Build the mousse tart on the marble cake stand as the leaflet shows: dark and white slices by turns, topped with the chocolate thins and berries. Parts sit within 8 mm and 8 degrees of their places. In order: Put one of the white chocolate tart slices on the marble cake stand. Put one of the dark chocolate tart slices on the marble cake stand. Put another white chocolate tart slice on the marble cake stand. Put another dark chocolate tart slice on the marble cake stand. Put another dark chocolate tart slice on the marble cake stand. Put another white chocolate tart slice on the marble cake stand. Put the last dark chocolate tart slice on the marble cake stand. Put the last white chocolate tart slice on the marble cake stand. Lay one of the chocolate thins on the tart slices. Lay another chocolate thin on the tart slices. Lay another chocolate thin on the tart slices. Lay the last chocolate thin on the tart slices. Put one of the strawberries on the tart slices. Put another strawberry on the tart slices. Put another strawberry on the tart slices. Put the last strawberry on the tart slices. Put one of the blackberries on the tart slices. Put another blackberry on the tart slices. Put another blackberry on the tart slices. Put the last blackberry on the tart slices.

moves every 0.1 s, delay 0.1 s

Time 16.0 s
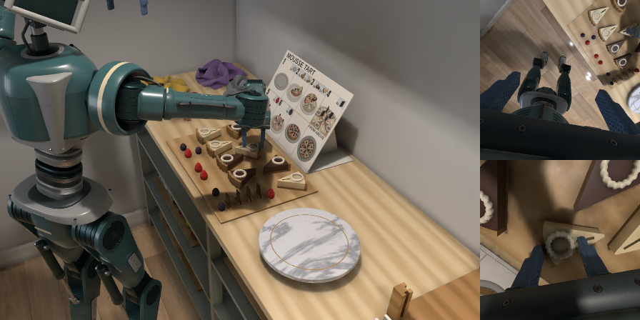C535 R507722592500600500400500508050e502646520 L413606595499600500590501456110e340565591

hold
R500500500500500500497
R501500500500500500496
hold
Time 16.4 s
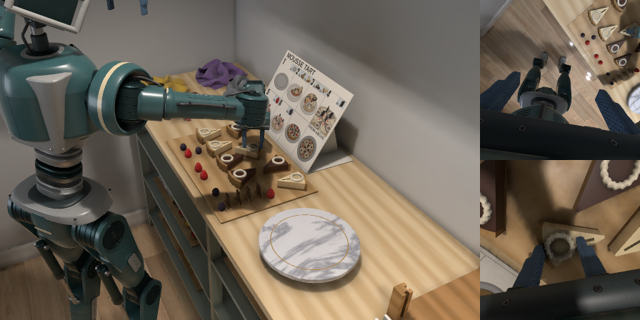C535 R507722592500600500400500508046e502647520 L413606595499600500590501456110e340565591

R500500500500500500497
hold
R500500500500500500497
hold
hold
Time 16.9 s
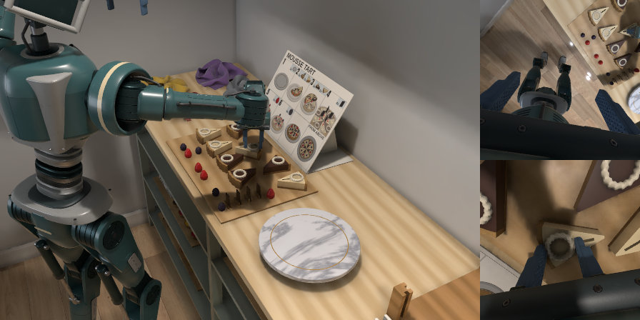C535 R507722592500600500400500508041e502647520 L413606595499600500590501456110e340565591

hold
hold
R500500500500500500497
R500500500500500500496
R500500500500500500509
R500500500500500500509
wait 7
R500491499
R502482496
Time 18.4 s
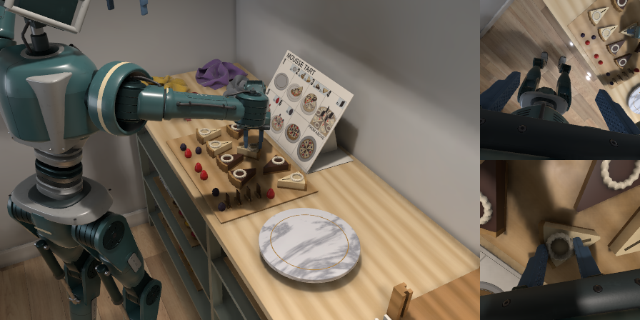C535 R507722592500600500400500508038e502647520 L413606595499600500590501456110e340565591

R507474485
R513472473500501500500
R519474462500502500500e507481462
R521479455500502500500e504484455
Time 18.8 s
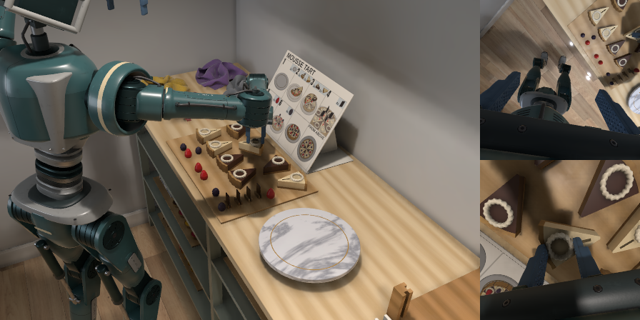C535 R510713586500600500400500508038e504642513 L413606595499600500590501456110e340565591

R522484452
R523487451499502500500
R523489451
R523490451500502500500
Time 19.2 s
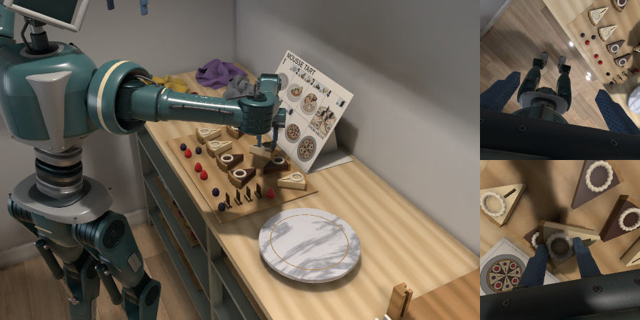C535 R518705566500600500401500511038e504637494 L413606595499600500590501456110e339564592

R522490451500502500500
R522491451500502500500
R523492450500502500500
R523493450500502500500e487494468
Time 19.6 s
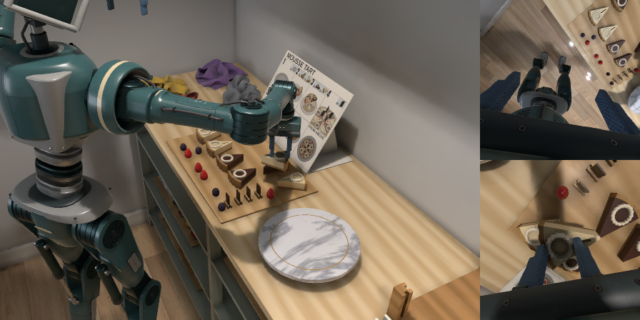C535 R527702545500600500401500513038e500632477 L413606595499600500590501456110e339564592

R523493450499502500500e487496469
R522494451499502500500
R524494450500502500500
R523495450500502500500
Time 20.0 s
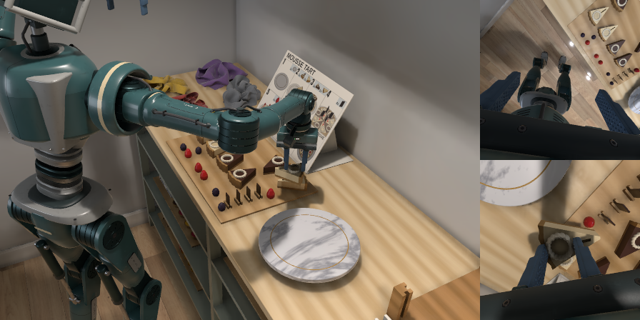C535 R536699524500600500401500516038e494630464 L413605595499600500590501456110e340565591

R523495449500502500500
R523495450500502500500
R522496450500502500500e491499488
R522497450499502500500e493501491
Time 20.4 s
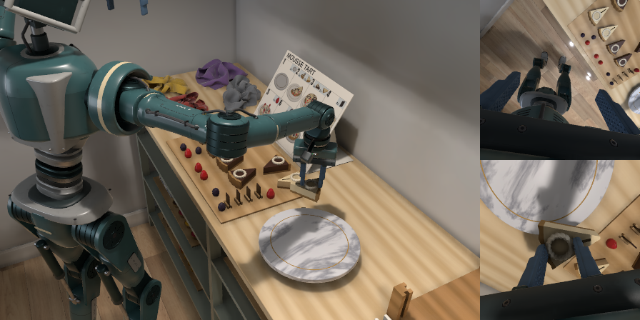C535 R546697503500600500402500519038e489627457 L413606595499600500590501456110e340565591

R523498450499502499500e494502493
R523500451500502499500
R521503455
R517507462500501500500
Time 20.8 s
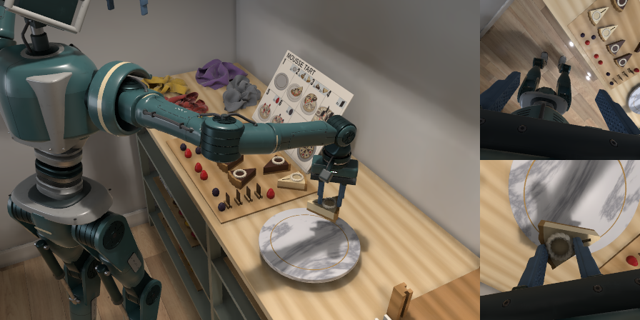C535 R555697481500600500402500522038e486628454 L413606595499600500590501456110e340565591

R511511476499501500500
R506514488
R502510497
hold
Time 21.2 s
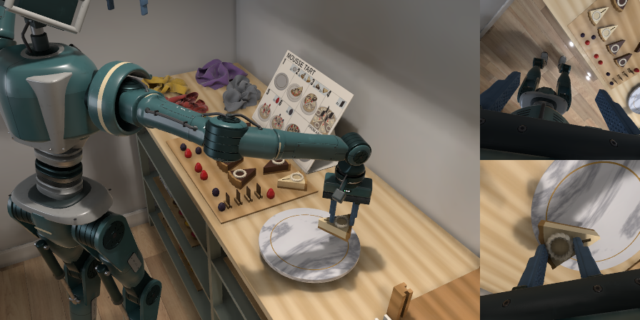C535 R560701470500600500403500523038e488629456 L413606595499600500590501456110e339565591

hold
hold
R499504503
R498510505
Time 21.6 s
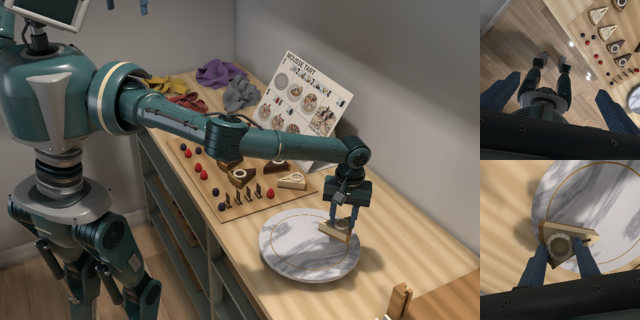C535 R560702470500600499403500523038e488629456 L413606595499600500590501456110e339565591

R498516505
R499520503
R499520502
R498517501
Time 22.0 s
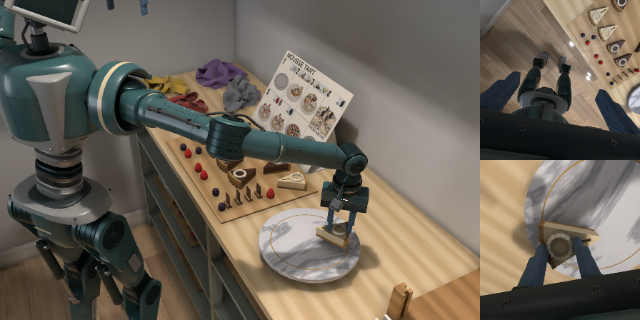C535 R559709472500600500403500523038e489629458 L413606595499600500590501456110e340565591

R497512500
R497507500500501500512
R499503500
R500501500
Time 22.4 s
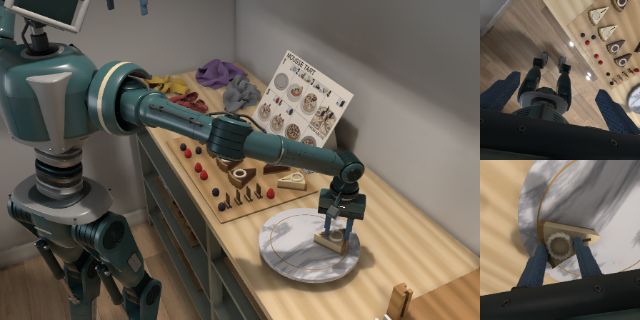C535 R558714472500600500403500524044e490630459 L413606595499600500590501456110e340565591

hold
hold
hold
R499491501
R497481505500502500500
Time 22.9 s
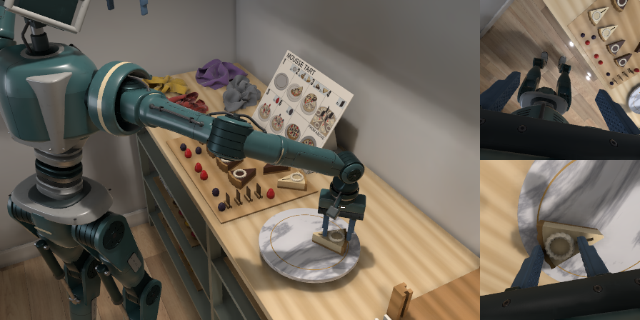C535 R558714472500600500403500524050e490630459 L413606595499600500590501456110e340565591

R492477517500508500500e493497490
R487478530500513500500e493498491
R483483540500517500500
R481488544500519500500
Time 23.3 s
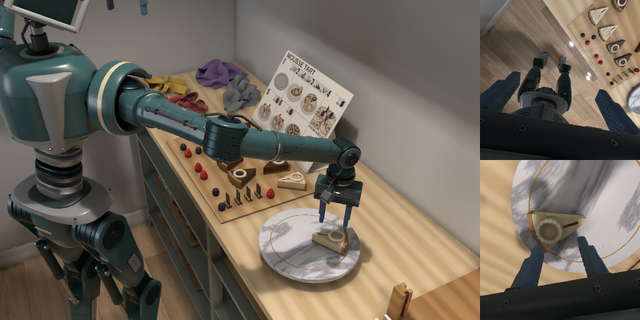C535 R555706479500600500406500534050e488629455 L413605595499600500590501456110e340565591

R479492546500520500500
R480494546500520500500
R479496546500520500500
R480496546500520500500
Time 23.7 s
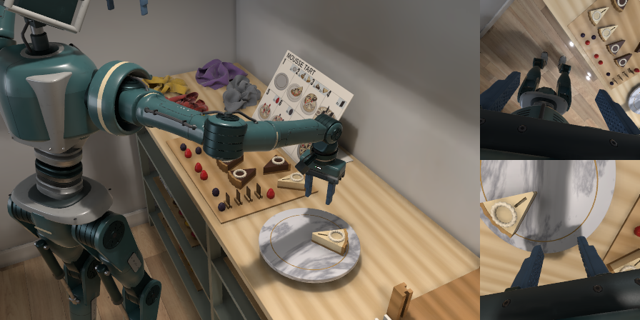C535 R547701497500600499419501558050e488627456 L413606595499600500590501456110e340565591

R480497546500521500500
R479498546501521500500
R479499545501520500500
R480499546500520500500
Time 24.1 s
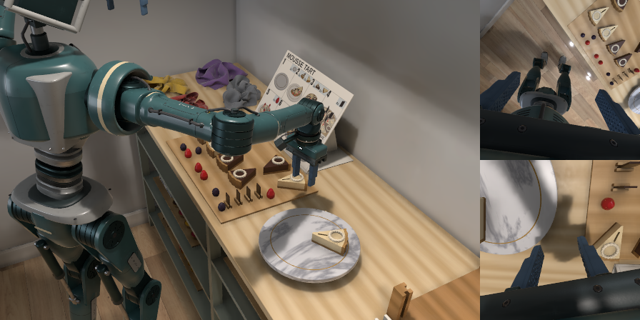C535 R539700517500600500439501579050e492628461 L413606595499600500590501456110e339565591

R480499546500520500500
R480499546500520500500
R479500546500521500500
R479500546500520500500
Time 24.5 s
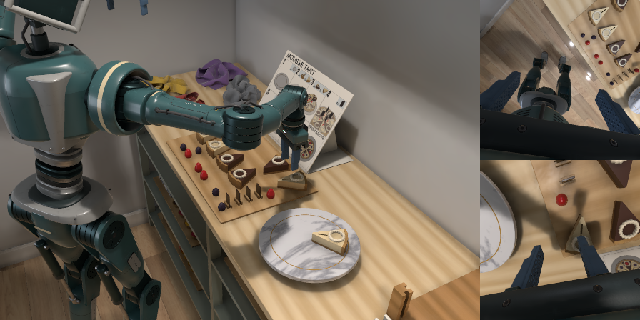C535 R531699536500600500464501593050e498631471 L413606595499600500590501456110e340565591

R479501546500520500500
R480500545501520500500
R480501545500520500500
R479501546500521500500e507506539
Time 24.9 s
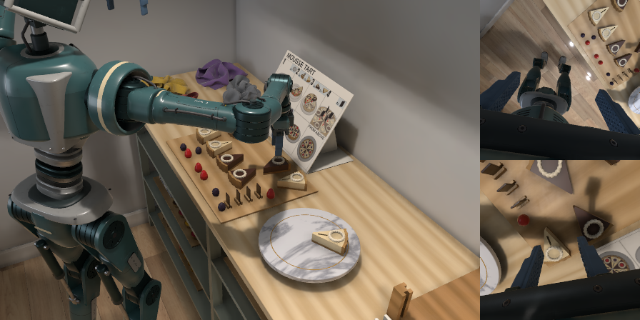C535 R523700555500600500493500600050e503634484 L413606595499600500590501456110e339565591

R479502547500521500500e505503541
R480502545500520500500
R479502545500520500500
R479503545500520500500
